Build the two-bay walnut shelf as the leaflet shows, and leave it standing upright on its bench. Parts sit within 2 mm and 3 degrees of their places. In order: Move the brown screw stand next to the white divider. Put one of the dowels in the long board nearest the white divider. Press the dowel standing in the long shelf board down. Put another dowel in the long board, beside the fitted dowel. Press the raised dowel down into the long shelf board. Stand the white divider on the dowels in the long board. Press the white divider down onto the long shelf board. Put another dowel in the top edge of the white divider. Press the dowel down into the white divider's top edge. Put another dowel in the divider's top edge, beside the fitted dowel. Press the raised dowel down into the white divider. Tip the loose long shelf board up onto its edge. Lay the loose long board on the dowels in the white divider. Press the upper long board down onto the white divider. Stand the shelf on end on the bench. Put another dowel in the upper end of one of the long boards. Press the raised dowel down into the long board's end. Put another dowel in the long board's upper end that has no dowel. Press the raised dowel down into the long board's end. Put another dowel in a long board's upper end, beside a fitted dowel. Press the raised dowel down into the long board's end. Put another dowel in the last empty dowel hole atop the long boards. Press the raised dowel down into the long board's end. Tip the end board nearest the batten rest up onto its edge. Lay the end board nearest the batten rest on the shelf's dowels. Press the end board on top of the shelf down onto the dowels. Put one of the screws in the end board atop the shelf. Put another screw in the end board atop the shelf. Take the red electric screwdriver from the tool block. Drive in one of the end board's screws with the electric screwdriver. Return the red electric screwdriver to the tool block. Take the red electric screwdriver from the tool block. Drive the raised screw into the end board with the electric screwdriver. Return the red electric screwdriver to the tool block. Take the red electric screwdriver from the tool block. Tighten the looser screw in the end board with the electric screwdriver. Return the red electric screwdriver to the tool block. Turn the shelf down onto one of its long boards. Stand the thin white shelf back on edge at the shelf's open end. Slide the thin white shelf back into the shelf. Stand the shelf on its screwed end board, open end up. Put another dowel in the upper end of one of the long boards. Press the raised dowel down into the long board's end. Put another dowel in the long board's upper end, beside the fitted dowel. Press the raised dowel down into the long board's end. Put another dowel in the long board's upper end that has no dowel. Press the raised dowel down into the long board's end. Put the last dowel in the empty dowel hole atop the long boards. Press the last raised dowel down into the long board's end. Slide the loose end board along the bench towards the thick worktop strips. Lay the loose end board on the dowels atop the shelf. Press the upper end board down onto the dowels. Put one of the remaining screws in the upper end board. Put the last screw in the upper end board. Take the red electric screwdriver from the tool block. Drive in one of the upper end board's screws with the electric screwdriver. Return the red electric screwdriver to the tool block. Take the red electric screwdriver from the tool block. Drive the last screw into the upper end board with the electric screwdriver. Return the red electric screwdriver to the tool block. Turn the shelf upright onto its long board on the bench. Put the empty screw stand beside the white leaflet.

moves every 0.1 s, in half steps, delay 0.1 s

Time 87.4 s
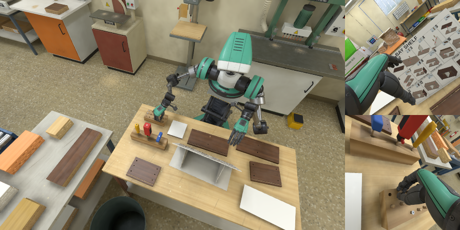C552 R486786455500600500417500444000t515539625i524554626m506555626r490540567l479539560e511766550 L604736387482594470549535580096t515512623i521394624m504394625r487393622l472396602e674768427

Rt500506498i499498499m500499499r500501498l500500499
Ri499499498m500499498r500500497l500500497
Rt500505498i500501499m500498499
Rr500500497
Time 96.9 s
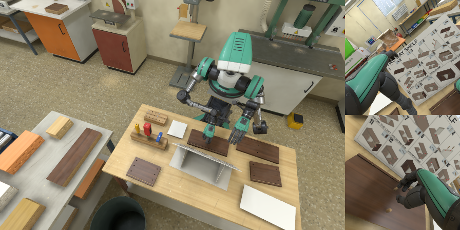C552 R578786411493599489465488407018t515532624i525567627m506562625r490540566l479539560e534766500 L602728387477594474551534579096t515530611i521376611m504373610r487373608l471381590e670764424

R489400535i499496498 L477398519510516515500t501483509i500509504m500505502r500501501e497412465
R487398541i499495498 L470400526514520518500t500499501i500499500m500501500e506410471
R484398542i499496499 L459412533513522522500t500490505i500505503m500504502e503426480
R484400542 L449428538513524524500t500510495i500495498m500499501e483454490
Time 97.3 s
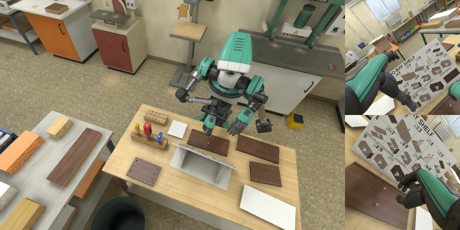C552 R576765419493599489465487407016t515532624i524563625m506562625r490540566l479539560e530759498 L596707393463592486558535574096t515524615i521378613m504375611r487374609l471381590e669746418

R482400542e477440491 L440448544513526524500t500498502i500501501m500500501
R482398542e464414495 L433466550511528524500t500509495i500495498
R482398544e459398507 L428482553507530523500
R482400548e459394519 L426492557503532523500
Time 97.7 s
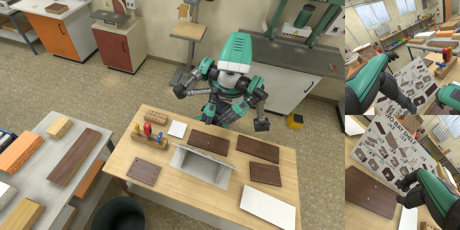C552 R572743428493599489465488407015t515532624i524562626m506562625r490540566l479539560e524743498 L581699404447585502566539564096t515530612i521376612m504375612r487374609l471381590e660744418

R478408558e457398535 L421496560501532520500
R475420569e455404552 L415500563498532516500
R469432581e455414569 L410500567493532509500
R466444590e456424585 L410500567489532505500
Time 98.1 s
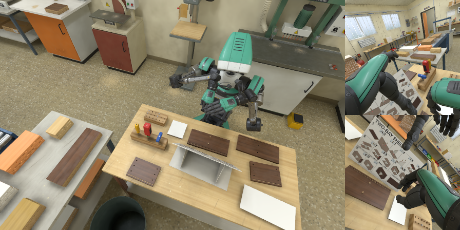C552 R567726442493599489465487407015t515532624i524562626m506562625r490540566l479539560e514722508 L563698418441579514575548546096t515531611i521375611m504375612r487374609l471381590e649748421

R463452594502500500500e456434601 L412502567486532500500
R465454596e465438610 L417504566484532496500e467464506
R465458596e474450618 L421514560483530492500e484448498
R465456596e481464614 L426520555481528487500e486440498
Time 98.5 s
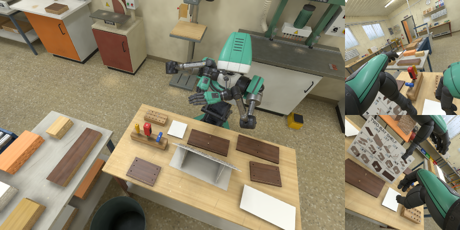C552 R560716462492599489465487407015t515532624i524562626m506562625r490540566l479539560e507710531 L545700431447583518584549522096t515532611i521375611m504375612r487374609l471381590e641740423

R465458596e487488599 L433540550482526485500e486448500
R463456594e494496594 L444564541482524483500e488468502
R467462582e498498589 L456584530482522482500e485496506
R475470567 L465598524484520482500
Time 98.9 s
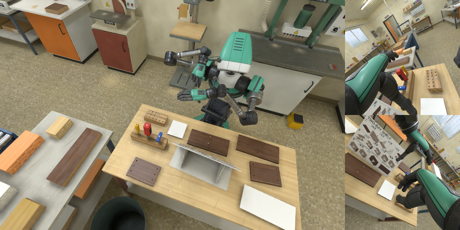C552 R553708482493599489465487407015t515532624i524562626m506562625r490540566l479539560e505708552 L533713441462591515592539499096t515532611i521375611m504375612r487374609l471380590e637733424

R484480544 L473604521486518482500
R493490519 L480608513488516484500
L485608510488514484500
L487610506488514482500
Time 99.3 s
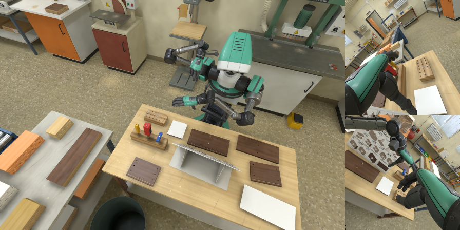C552 R551705488493599490465488407015t515532624i524562626m506562625r490540566l479539560e506709557 L528736444475596510595526484096t515532611i521375611m504375612r487374609l471380590e634740426

L489608507488514482500
L489610509490514483500
L489610511490514483500e488522513
L489608509490514481500
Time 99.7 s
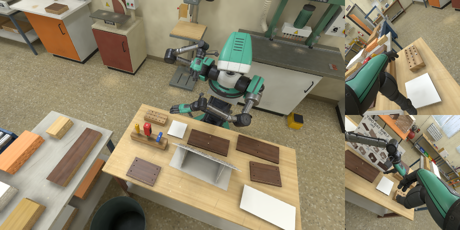C552 R551705488493599490465488407015t515532624i524562626m506562625r490540566l479539560e506709557 L526760445489599504595511473096t515532611i521375611m504375612r487374609l471380589e631746429

L491602507490512483500
L493594505494510487500
L496578503497506494500
L500564502
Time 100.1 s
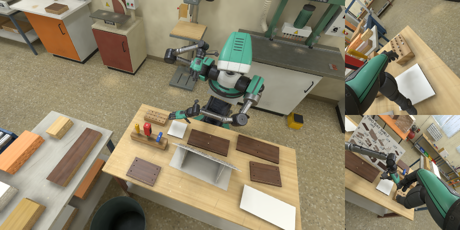C552 R551705488493599490465488407015t515532624i524562626m506562625r490540566l479539560e506709557 L525780446499600500594500465096t515532611i521375611m504375612r487374609l471380589e628751432

L502544500
L502520500
hold
hold
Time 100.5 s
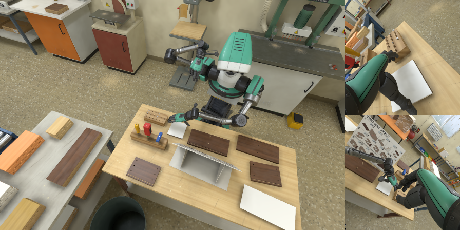C552 R551705488493599490465488407015t515532624i524562626m506562625r490540566l479539560e506709557 L525786446499600499594500465096t515532611i521375611m504375612r487374609l471380589e629754433

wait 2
L500498500
L498498500
hold
L498498500
hold
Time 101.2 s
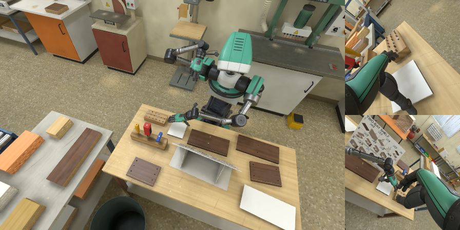C552 R551705488493599490465488407015t515532624i524562626m506562625r490540566l479539560e506709557 L525785446499600499594500465096t515532611i521375611m504375612r487374609l471380589e629754433

hold
L498516498
L496534497500498500500
L497542496
L497540496500498498500
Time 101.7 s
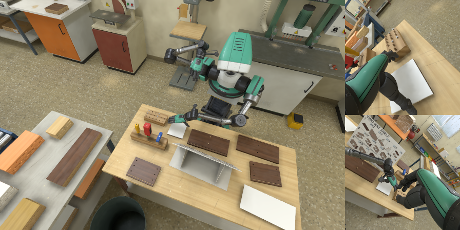C552 R551705488493599490465488407015t515532624i524562626m506562625r490540566l479539560e506709557 L524790446499600499594500466096t515532611i521375611m504375612r487374609l471380589e629756434

L498534498
L498530502
L500528500
L500524500
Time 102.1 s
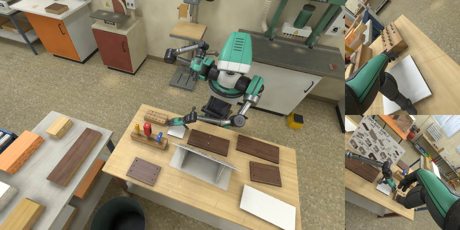C552 R551705488493599490465488407015t515532624i524562626m506562625r490540566l479539560e506709557 L524797445501600500594499467096t515532611i521375611m504375612r487374609l471380589e629759435

L500514500
hold
hold
hold
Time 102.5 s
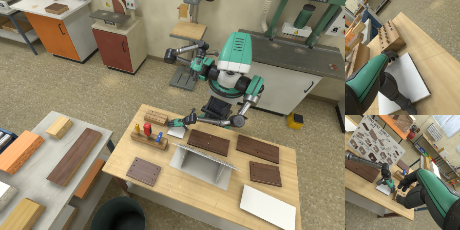C552 R551705488493599490465488407015t515532624i524562626m506562625r490540566l479539560e506709557 L524800445500600499594500467096t515532611i521375611m504375612r487374609l471380589e629760436

Lt500495504i500507505m500504504r500506505l501506506
Lt500491506i500512508m500510508r500512508l501511510
Lt500489507i500513509m500511509r500513509l501512510
Lt500496504i500512508m500512508r500513508l500510507
Lt500500499i500502501m500501500r500499500l500501500
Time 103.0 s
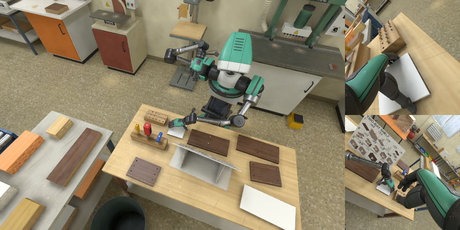C552 R551705488493599490465488407015t515532624i524562626m506562625r490540566l479539560e506709557 L524799445500600499594500467096t515526616i521384619m504383621r487386618l472393600e629760436

Lt500498500i500503500r500501500
Lm500497496
L502504498t500495502i500508503m500505502r500502501l500500501
Lt500492504i500508504l500504504
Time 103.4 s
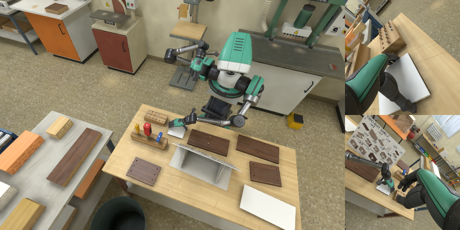C552 R551705488493599490465488407015t515532624i524562626m506562625r490540566l479539560e506709557 L524800445500600500594500467096t515525616i521384618m504383619r487385617l472391598e629760436

Lt499492504i500509504m500506504r500503501
Li500510504m500506502r500504501
L502494500t498492503i500511504r500505502
L502476500t499491503m500506502e499484492
